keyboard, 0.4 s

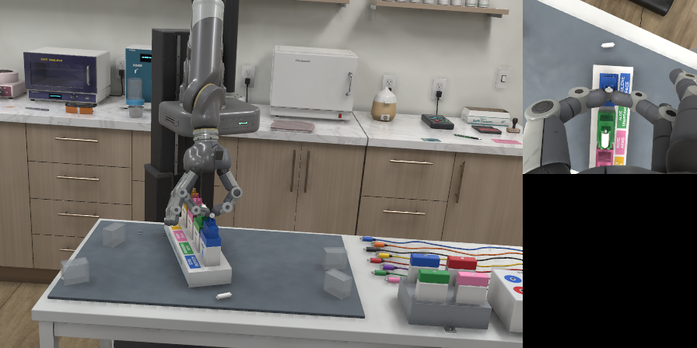R -86 529 1324, 13 92 -36, -95 0 -32, 4, tips 0 -16 158, 30 94 176, 0 12 160, -30 95 176. Base. Camera 697, 2 30 95, 100 -6 0

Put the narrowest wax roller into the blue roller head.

> a1 f4 w2 i5 j2 x4
